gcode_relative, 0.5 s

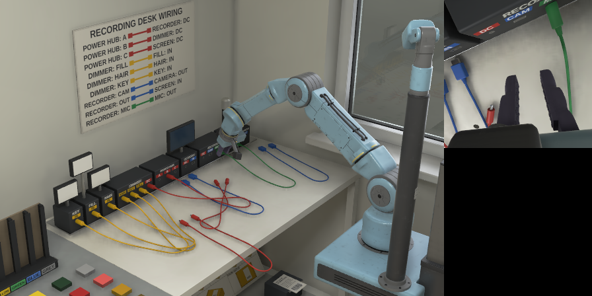R 766 -78 79, 45 -10 -89, -20 -98 0, 24. Base. Camera -686 1741 1155, 57 -71 -41, -78 -62 1

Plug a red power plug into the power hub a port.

G91 G1 X-55.9 Y89.1 Z-3.9 A0.4 B0.1 C-18.3 S24.5
